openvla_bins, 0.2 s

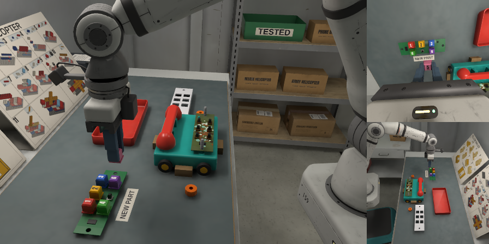R -127 54 582, -1 87 50, 11 -50 86, 18. Camera 464, 2 -87 -49

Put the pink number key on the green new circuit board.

117 156 132 128 128 128 24
